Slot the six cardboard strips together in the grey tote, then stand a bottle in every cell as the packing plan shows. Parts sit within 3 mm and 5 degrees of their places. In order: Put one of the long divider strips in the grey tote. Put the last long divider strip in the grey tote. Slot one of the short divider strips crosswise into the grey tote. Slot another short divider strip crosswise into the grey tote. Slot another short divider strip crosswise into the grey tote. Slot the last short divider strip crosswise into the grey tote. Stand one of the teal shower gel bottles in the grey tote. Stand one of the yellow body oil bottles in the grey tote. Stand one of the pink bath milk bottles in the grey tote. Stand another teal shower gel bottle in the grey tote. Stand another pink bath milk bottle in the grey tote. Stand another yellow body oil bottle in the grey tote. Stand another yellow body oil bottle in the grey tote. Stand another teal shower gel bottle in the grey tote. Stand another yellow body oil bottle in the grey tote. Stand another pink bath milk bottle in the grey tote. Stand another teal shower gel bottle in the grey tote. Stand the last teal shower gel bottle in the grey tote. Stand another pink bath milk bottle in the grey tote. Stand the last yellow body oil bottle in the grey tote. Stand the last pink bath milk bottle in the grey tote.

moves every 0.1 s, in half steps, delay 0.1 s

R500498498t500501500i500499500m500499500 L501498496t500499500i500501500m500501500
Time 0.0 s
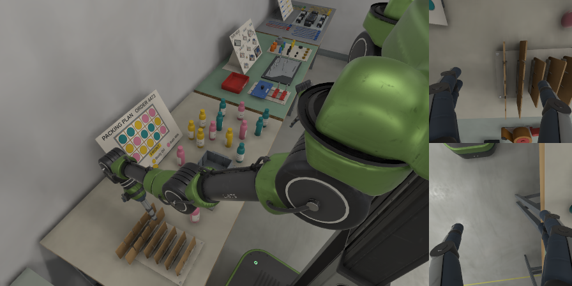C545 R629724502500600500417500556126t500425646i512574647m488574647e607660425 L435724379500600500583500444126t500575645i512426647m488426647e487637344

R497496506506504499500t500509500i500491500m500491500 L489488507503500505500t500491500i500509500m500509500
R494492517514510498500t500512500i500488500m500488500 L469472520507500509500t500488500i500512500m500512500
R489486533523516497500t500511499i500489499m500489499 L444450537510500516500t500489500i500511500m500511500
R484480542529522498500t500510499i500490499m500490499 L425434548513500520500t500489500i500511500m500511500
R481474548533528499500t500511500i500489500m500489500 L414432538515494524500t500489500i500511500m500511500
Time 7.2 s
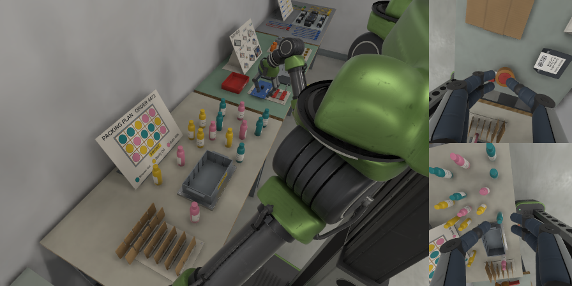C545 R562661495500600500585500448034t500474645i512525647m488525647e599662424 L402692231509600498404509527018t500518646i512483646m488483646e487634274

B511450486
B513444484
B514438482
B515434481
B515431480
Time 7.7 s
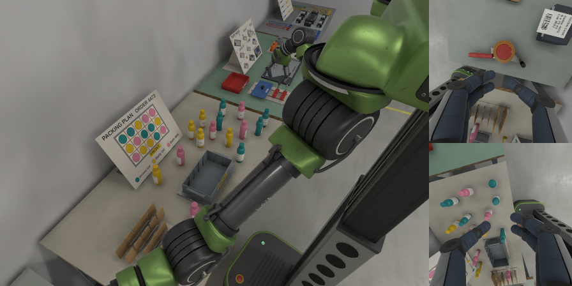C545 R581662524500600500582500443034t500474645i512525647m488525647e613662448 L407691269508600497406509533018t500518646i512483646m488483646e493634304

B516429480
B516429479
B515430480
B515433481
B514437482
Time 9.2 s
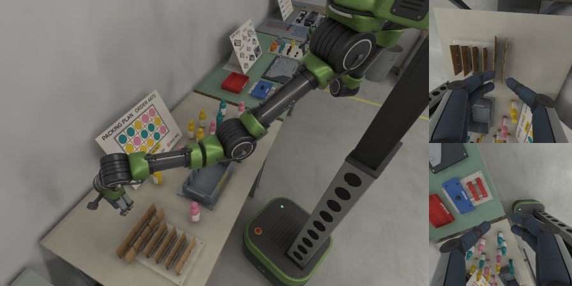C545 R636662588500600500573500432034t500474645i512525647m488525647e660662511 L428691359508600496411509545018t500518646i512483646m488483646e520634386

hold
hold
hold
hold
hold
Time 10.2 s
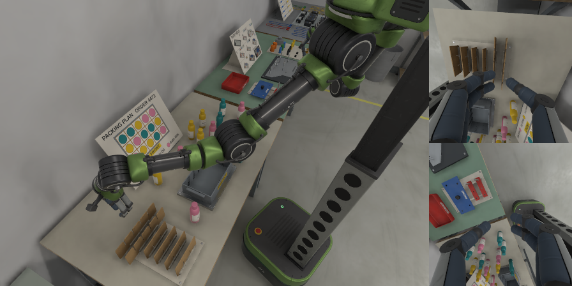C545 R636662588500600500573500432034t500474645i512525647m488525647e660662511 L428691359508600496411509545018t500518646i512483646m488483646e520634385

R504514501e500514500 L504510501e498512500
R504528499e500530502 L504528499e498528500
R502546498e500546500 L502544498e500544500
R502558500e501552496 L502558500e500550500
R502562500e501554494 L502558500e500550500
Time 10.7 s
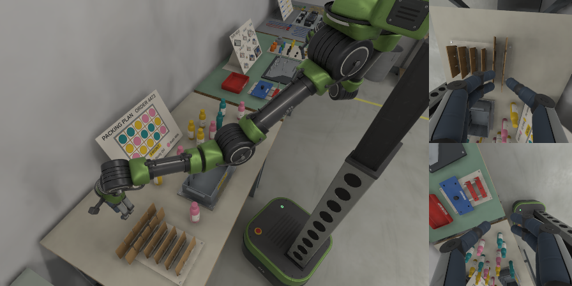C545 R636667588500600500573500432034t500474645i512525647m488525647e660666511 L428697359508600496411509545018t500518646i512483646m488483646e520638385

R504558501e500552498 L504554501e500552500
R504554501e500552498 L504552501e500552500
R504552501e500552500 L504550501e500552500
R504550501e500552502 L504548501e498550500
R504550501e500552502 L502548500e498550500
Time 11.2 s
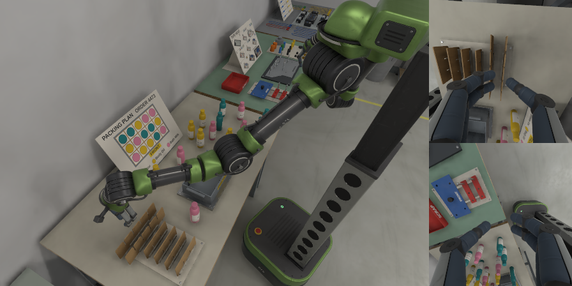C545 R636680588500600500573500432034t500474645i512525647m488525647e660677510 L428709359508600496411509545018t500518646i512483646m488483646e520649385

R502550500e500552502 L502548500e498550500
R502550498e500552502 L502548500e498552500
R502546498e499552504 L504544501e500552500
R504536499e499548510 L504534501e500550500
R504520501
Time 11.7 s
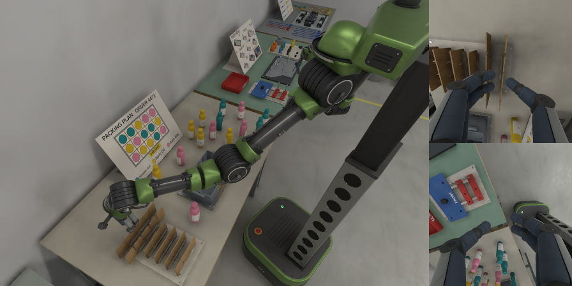C545 R636691588500600500573500432034t500474645i512525647m488525647e660688510 L428720359508600496411509545018t500518646i512483646m488483646e520661385

hold
hold
hold
hold
hold
L499518494
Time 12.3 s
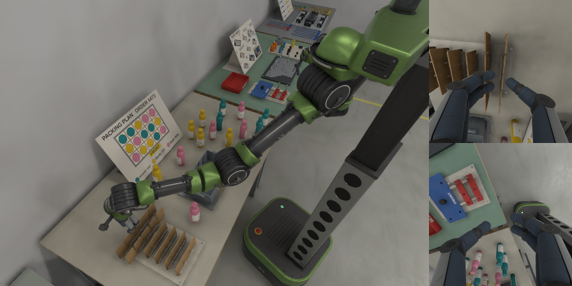C545 R636692588500600500573500432034t500474645i512525647m488525647e660692511 L428721359508600496411509545018t500518646i512483646m488483646e520665386

L496538487500498500500
L494562483
L496572485
L499568490
L501556496t500499500
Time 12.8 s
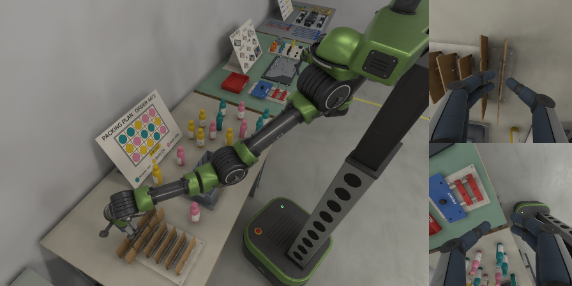C545 R636692588500600500573500432034t500474645i512525647m488525647e660692511 L427731357509600496411509545018t500518646i512483646m488483646e517661384

L502532498t500495498i500504499m500504499
L506514499t500498500i500502500m500502500
Lt500494498i500505499m500505499
Lt500501500i500499500m500499500
Lt500501501i500500501m500500501
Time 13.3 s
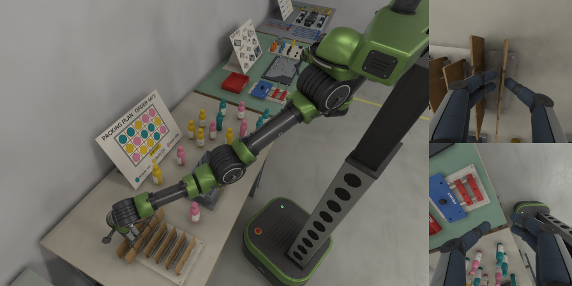C545 R636692588500600500573500432034t500474645i512525647m488525647e660692511 L427738356508600496411509545012t500515645i512486646m488486646e515659383

Lt500499502i500503501m500503501
Lt500497501
Lt500495500i500506500m500506500
Lt500494500i500506500m500506500
Lt500494500i500506500m500506500
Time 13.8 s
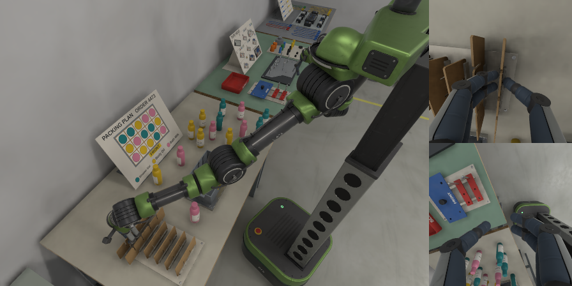C545 R636692588500600500573500432034t500474645i512525647m488525647e660692511 L427738356508600496411509545006t500512646i512489647m488489647e516659383

Lt500499499i500501499m500501499
Lt500492496i500506497m500506497
Lt500485491i500512493m500512493
Lt500480489i500516492m500516492
hold
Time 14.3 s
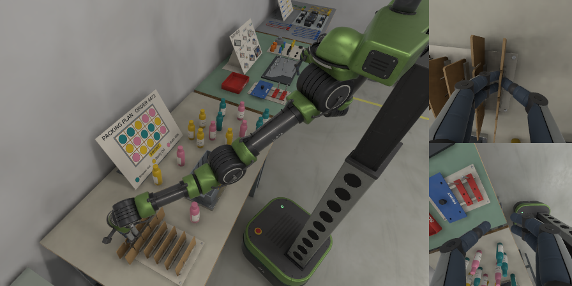C545 R636692588500600500573500432034t500474645i512525647m488525647e660692511 L427738356508600496411509545000t500508644i512493646m488493646e516659383

Lt500482490
hold
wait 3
L504496501
L506494501
hold
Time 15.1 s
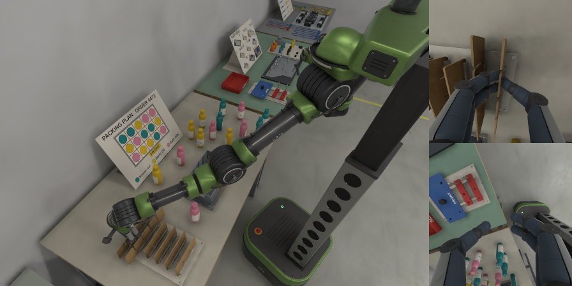C545 R636692588500600500573500432034t500474645i512525647m488525647e660692511 L427738356508600496411509545000t500507644i512493646m488493646e516659383

hold
hold
hold
L502468500
L502434500
L504394501
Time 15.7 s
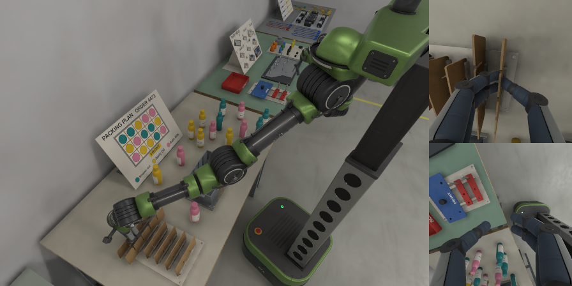C545 R636692588500600500573500432034t500474645i512525647m488525647e660692511 L428737356508600496411509545000t500507644i512493646m488493646e516660383

L511378508
L530384531
L552408558
L575444585
L587472599
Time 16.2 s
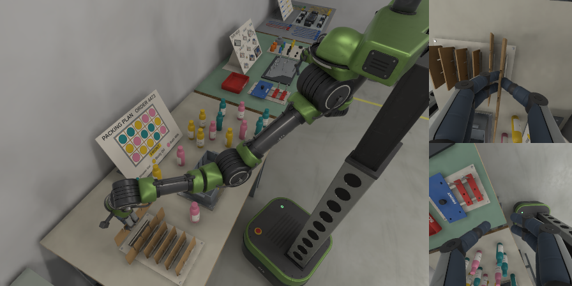C545 R636692588500600500573500432034t500474645i512525647m488525647e660692511 L431715360507600496411508545000t500507644i512493646m488493646e522668387

L594492606
L594498608501500496500
L594500608
L594500608
L594500606
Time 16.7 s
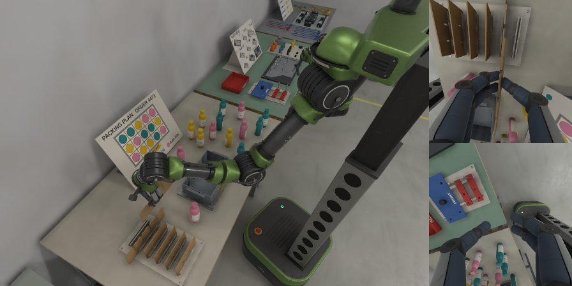C545 R636692588500600500573500432034t500474645i512525647m488525647e660692511 L450711382508600496411509544000t500507644i512493646m488493646e539683399

L594500606
L594500606
L594500608
L594500606502502498500
L592500606
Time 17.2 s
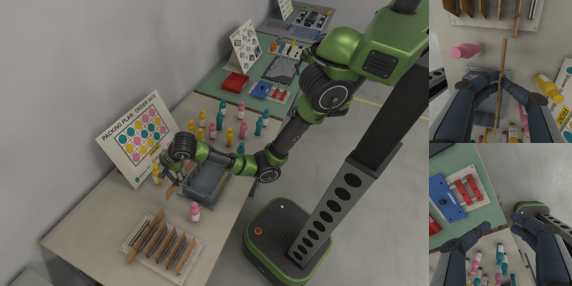C545 R636692588500600500573500432034t500474645i512525647m488525647e660692511 L470711405508600496411509544000t500507644i512493646m488493646e558691409

L592502604t500483491m500516492
L589502601
L578508588501500496500
L561512569
L537512540
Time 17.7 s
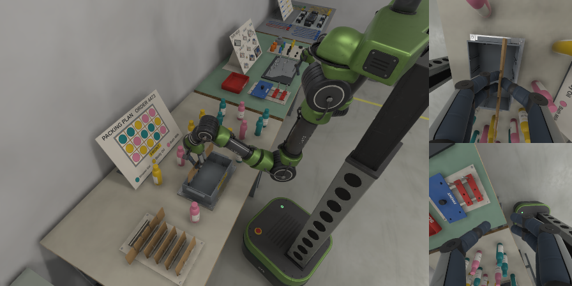C545 R636693588500600500573500432034t500474645i512525647m488525647e660692511 L489712428509600496411510545000t500507644i512493646m488493646e576695413

L518508517
L504502503502500500500
hold
hold
L496506487500500498500
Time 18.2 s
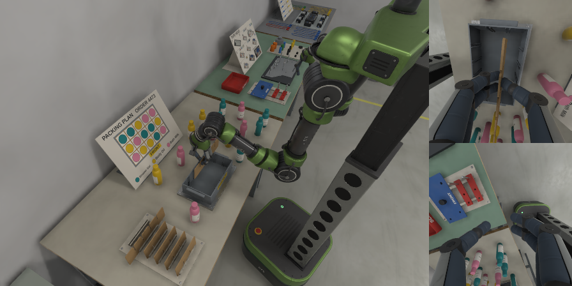C545 R636693588500600500573500432034t500474645i512525647m488525647e660692511 L494713433510599496411511545000t500507644i512493646m488493646e579695413

L489516474
L484522467498498498500
L484522467498498498500
L489514478
hold
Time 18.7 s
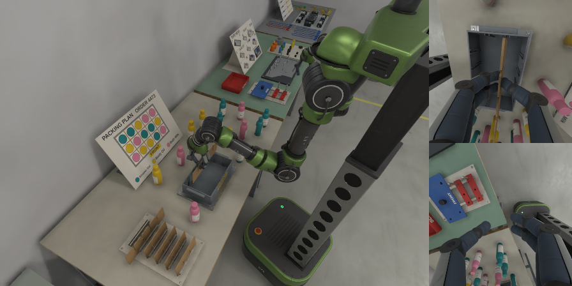C545 R636693588500600500573500432034t500474645i512525647m488525647e660692511 L491717429511599496411512544000t500507644i512493646m488493646e579695412

hold
hold
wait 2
L501500496
hold
hold
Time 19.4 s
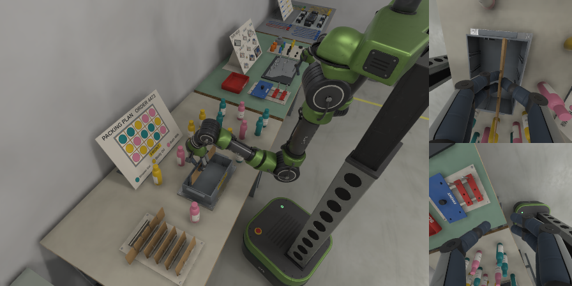C545 R636693588500600500573500432034t500474645i512525647m488525647e660692511 L491718428512599495411512544000t500507644i512493646m488493646e578695412

L500500498
hold
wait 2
L502504500496498501500
L504508503493498503500
L504512503493498503500
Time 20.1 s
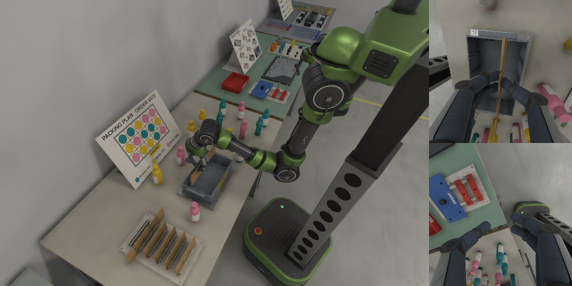C545 R636693588500600500573500432034t500474645i512525647m488525647e660692511 L490718427511599494411513544000t500507644i512493646m488493646e578695412

L502510502495500503500
L502512500
L502512498
L504510501
L504506503
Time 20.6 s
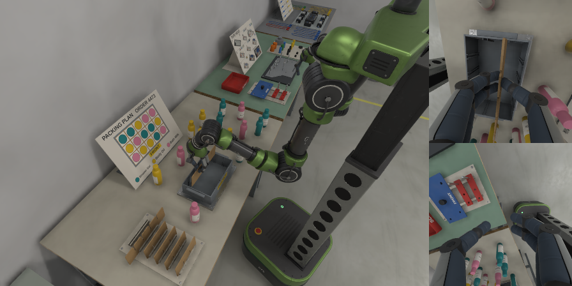C545 R636693588500600500573500432034t500474645i512525647m488525647e660692511 L491721428510599492411512543000t500507644i512493646m488493646e580695412

L502506502504500499500
L500510498507500497500
L499516494507500497500
L499520494t500484492i500516492
L501528496
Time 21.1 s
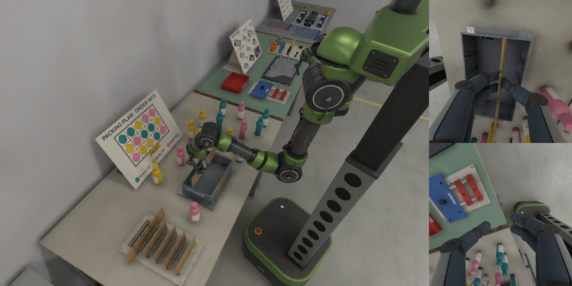C545 R636693588500600500573500432034t500474645i512525647m488525647e660692511 L491723428511599495411513543000t500507644i512493646m488493646e581695412

L501536496
L500544498
L500548498
L502550498
L502546498
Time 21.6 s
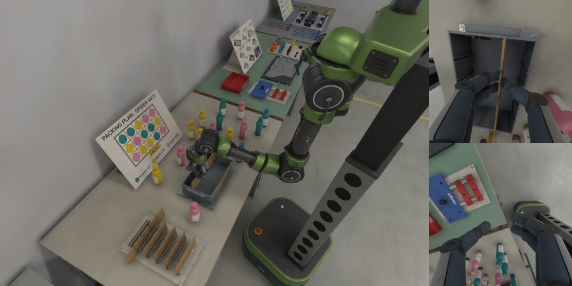C545 R636693588500600500573500432034t500474645i512525647m488525647e660692511 L491732428512599495411513544000t500507644i512493646m488493646e583695412

L502538498
L500528498
hold
L500506498
hold
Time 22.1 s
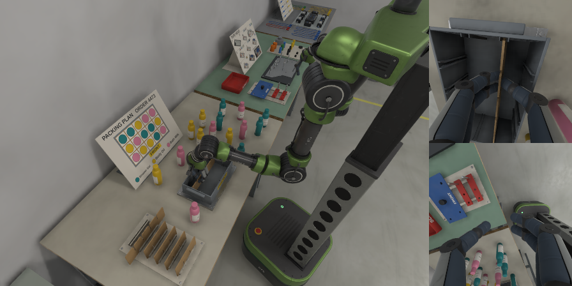C545 R636693588500600500573500432034t500474645i512525647m488525647e660692511 L491739428512599495411513544000t500507644i512493646m488493646e584695412

hold
Lt500492496i500508496m500509496
Lt500499500i500501500m500501500
Lt500501500i500498500m500498500
Lt500502500i500497500m500497500
Lt500503500i500497500m500497500
Lt500508500i500493500m500492500
Li500493500
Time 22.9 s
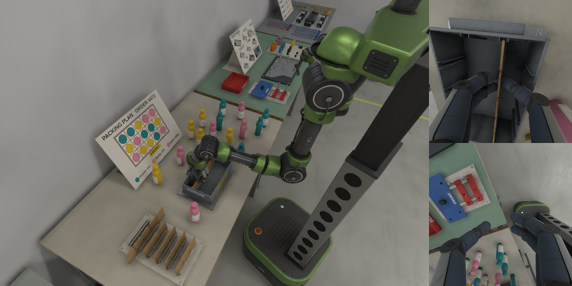C545 R636693588500600500573500432034t500474645i512525647m488525647e660692511 L491739428511599495411513544005t500511645i512489646m488489646e584695412

hold
Lt500503500
Lt500503501
L500484500t500503501
L500456500
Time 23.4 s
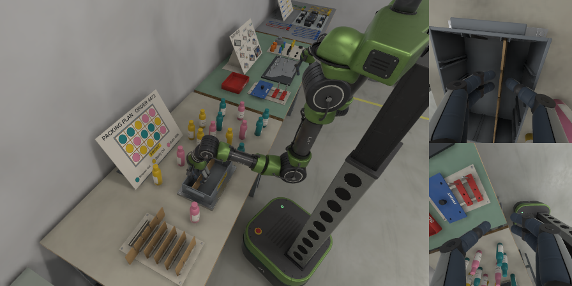C545 R636693588500600500573500432034t500474645i512525647m488525647e660692511 L491739428511599495411512544017t500518645i512483646m488483646e585695412

L495428491
L484412473t500499500
L467424447t500499500
L447456418
L432486397500500500500
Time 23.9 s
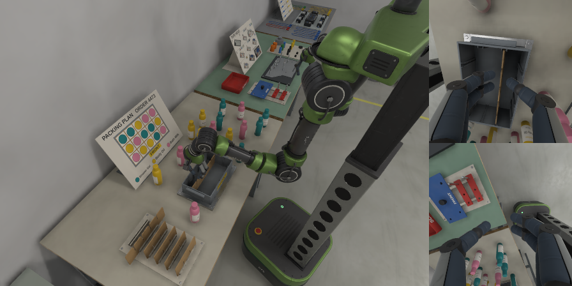C545 R637693588500600500573500432034t500474645i512525647m488525647e660692511 L487725423511599495411512544018t500519645i512483646m488483646e579695412

L425500388
L423504388502502502500
L425504388
L425504388
L425502388
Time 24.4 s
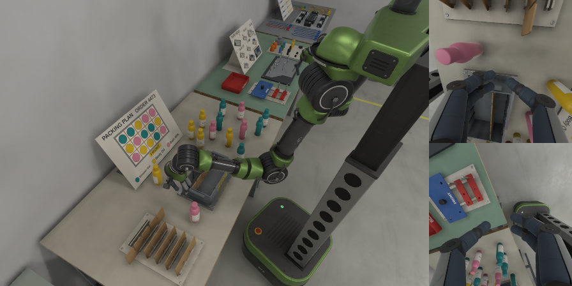C545 R636693588500600500573500432034t500474645i512525647m488525647e660692511 L470725399511599496411511544018t500518646i512483646m488483646e563693409

L425502388499500504500
L425504388
L425504388
L425504388
L425502388499502504500
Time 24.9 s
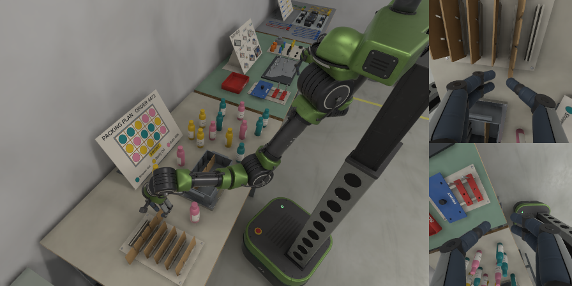C545 R636692588500600500573500432034t500474645i512525647m488525647e660692511 L454726375510599496411510544018t500518646i512483646m488483646e546686399

L427502389
L431500399
L443500415
L462500440
L480498467
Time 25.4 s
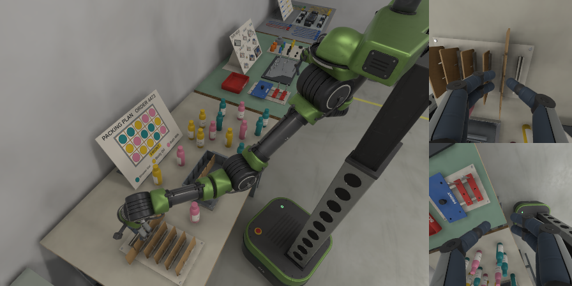C545 R636692588500600500573500432034t500474645i512525647m488525647e660692511 L438727354509600497411509545018t500518646i512483646m488483646e528672386

hold
hold
hold
hold
hold
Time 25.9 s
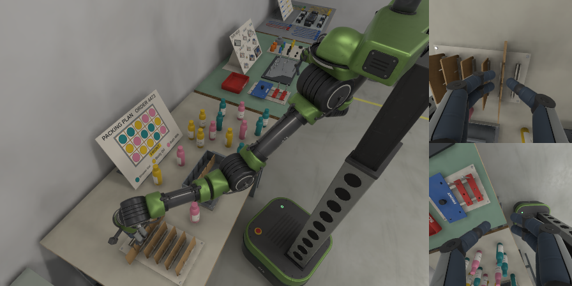C545 R636692588500600500573500432034t500474645i512525647m488525647e660692511 L437727351508600496411509545018t500518646i512483646m488483646e525669383

L504522503500498502500
L505544505
L507560505
L504556503500498500500t500497500i500502500m500502500
L504538499t500495498i500503499m500504499
Lt500498500i500502500m500502500
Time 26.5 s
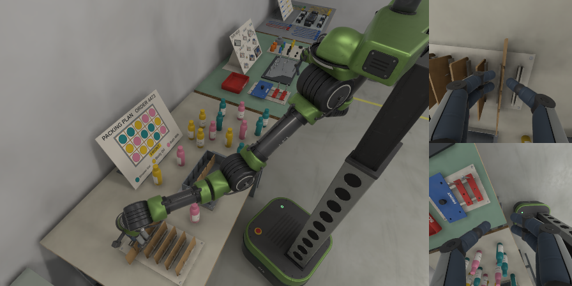C545 R636692588500600500573500432034t500474645i512525647m488525647e660692511 L437736351508600496411509544017t500518646i512483646m488483646e526669383

L506502499t500495498i500504499m500504499
Lt500501501i500500501m500500501
hold
Lt500499501i500502501m500503501
Lt500496500i500505500m500505500
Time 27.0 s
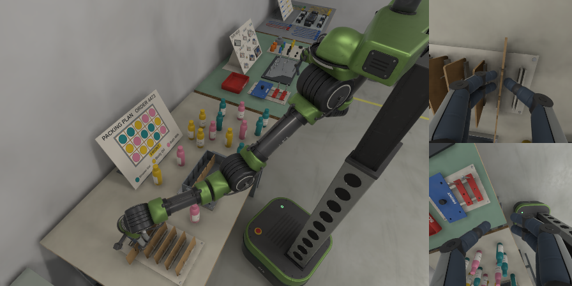C545 R636692588500600500573500432034t500474645i512525647m488525647e660692511 L437738351508600496411509544012t500515645i512486647m488486647e526669383

Lt500495500i500505500m500506500
Lt500495500i500506500m500506500
Lt500496500i500505500m500506500
Lt500495500i500505499
Lt500493497i500505498m500506497
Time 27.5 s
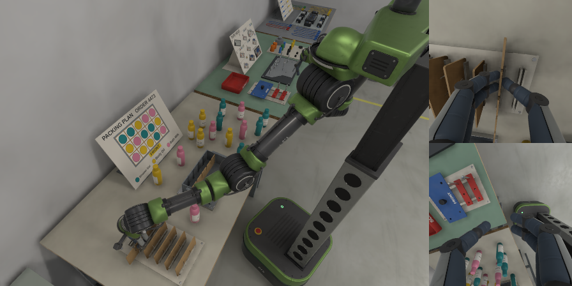C545 R636692588500600500573500432034t500474645i512525647m488525647e660692511 L437738351508600496411509544001t500510646i512492647m488492648e526669383

Lt500486492i500511494m500512493
Lt500480488i500516492m500517491
Lt500481489i500515492
hold
hold
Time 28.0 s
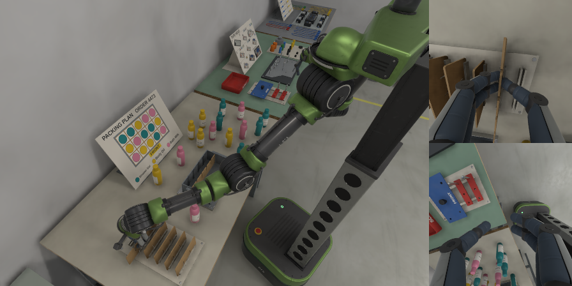C545 R636692588500600500573500432034t500474645i512525647m488525647e660692511 L437738351508600496411509544000t500508644i512493646m488493647e526669383

Li500515493
hold
hold
L504496501
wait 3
L502470500
L502440500
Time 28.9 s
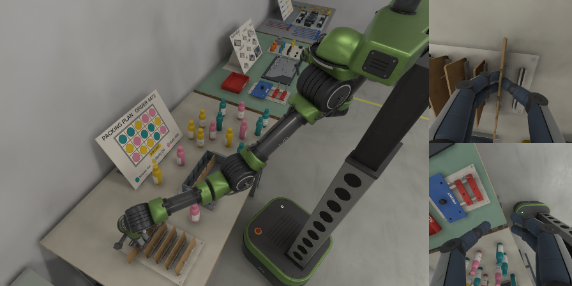C545 R636692588500600500573500432034t500474645i512525647m488525647e660692511 L438738351508600496411509544000t500508644i512493646m488493647e526670383

L505404505
L514390512
L535400535
L558424561
L575456583
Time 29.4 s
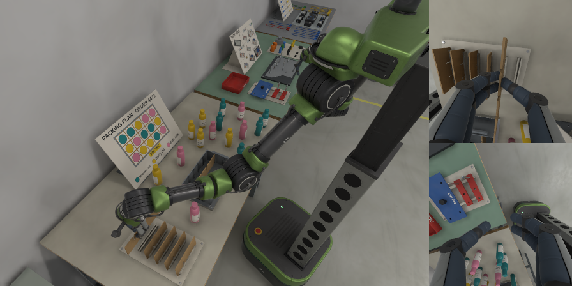C545 R636692588500600500573500432034t500474645i512525647m488525647e660692511 L440719355507600496410508544000t500507644i512493646m488493647e529672385

L586480593
L589494597
L591500598
L591500598
L591502598501500496500
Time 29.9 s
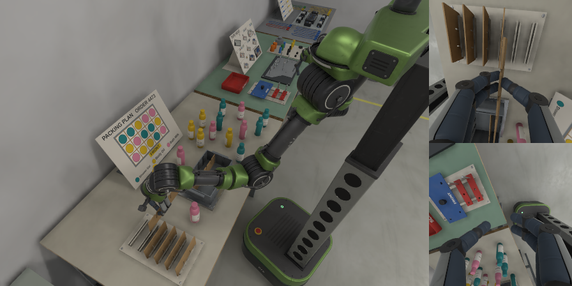C545 R636692588500600500573500432034t500474645i512525647m488525647e660692511 L458715375507600496410508544000t500507644i512493646m488493647e545685397

L589502597
L589502597
L589500597
L589500597502500498500
L588500595
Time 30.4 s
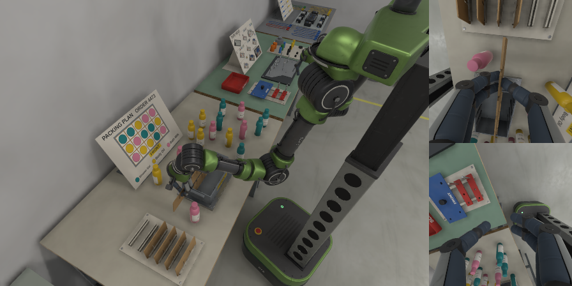C545 R636693588500600500573500432034t500474645i512525647m488525647e660692511 L477715396508600495411509544000t500507644i512493646m488493647e563693407

L588500595
L588500595
L586504593
L574508579
L556514560502500498500
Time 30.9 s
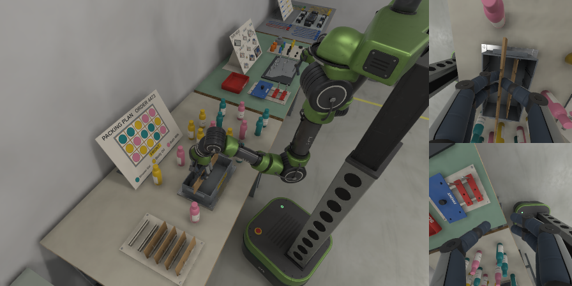C545 R636693588500600500573500432034t500474645i512525647m488525647e660692511 L496716417509600496411510544000t500507644i512493646m488493647e583695412

L534512533m500517491
L516506514
hold
hold
L500500498
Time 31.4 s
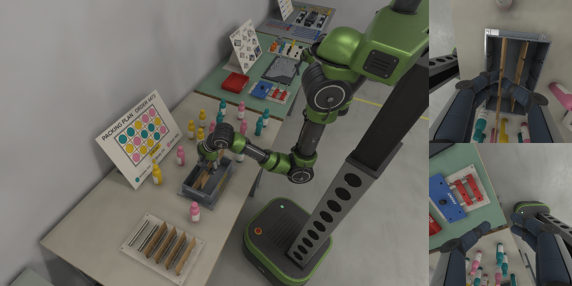C545 R636693588500600500573500432034t500474645i512525647m488525647e660692511 L502717423509600496411510544000t500507644i512493646m488494646e591695411

hold
hold
L500500498
L498502498
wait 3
L502504498494502499500
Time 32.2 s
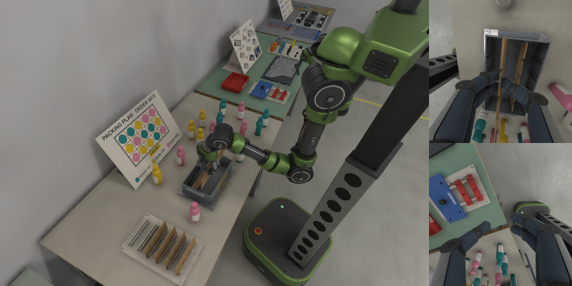C545 R636693588500600500573500432034t500474645i512525647m488525647e660692511 L501718423509600497411510544000t500507644i512493646m488494646e591695411

L502508498488504496500
L500512498488504498500
L500512498
L500512498
L502510498
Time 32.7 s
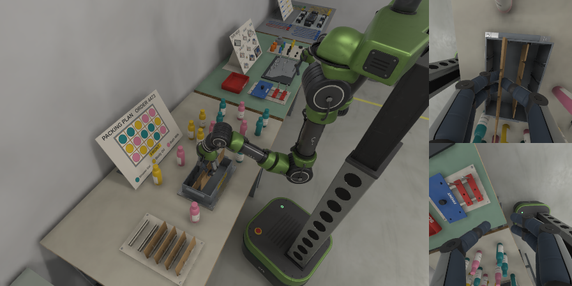C545 R636693588500600500573500432034t500474645i512525647m488525647e660692511 L501720423510599491412513545000t500507644i512493646m488494646e590695411

L504508501
L504506503
L502508502504500499500
L500510498507500497500
L499516494
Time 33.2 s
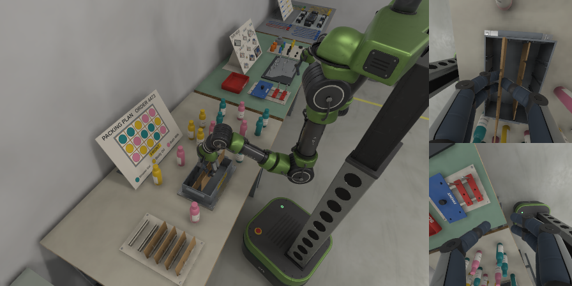C545 R636693588500600500573500432034t500474645i512525647m488525647e660692511 L502722423511599492412513545000t500507644i512493646m488494646e591695411

L499520494504500499500
L501530494
L501536496
L503544496t500483491i500516492
L500548498
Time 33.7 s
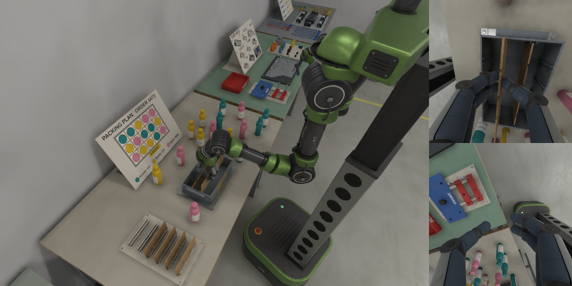C545 R636693588500600500573500432034t500474645i512525647m488525647e660692511 L501728423512599494412513545000t500507644i512493646m488494646e593695411

L500550498
L500548498
L502538498
L502528498
L502516498
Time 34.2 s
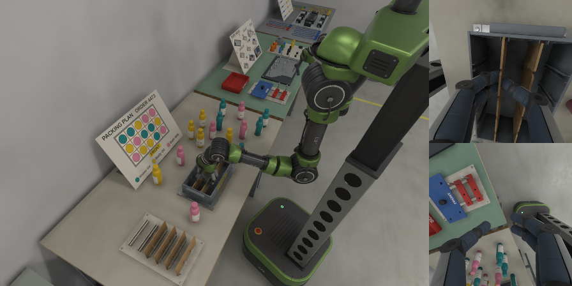C545 R636693588500600500573500432034t500474645i512525647m488525647e660692511 L501737423512599494412513545000t500508644i512493646m488494646e595694411

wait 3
Lt500491496i500508496m500509496
Lt500499500i500501500m500501500
Lt500501500i500499500m500499500
Lt500502500i500497500m500497500
Lt500503499i500496499m500496499
Lt500508500i500491500m500491500
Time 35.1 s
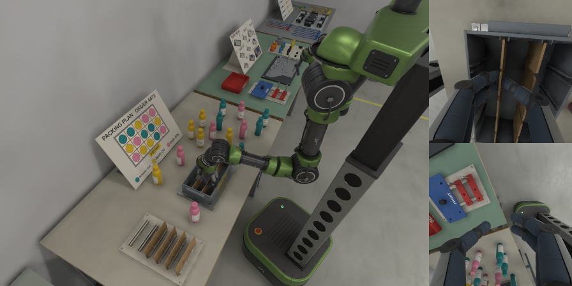C545 R636693588500600500573500432034t500474645i512525647m488525647e660692511 L501739423511599494412513545001t500510645i512491647m488492647e596694411

Lt500509500
Lt500505501
hold
hold
L500484498
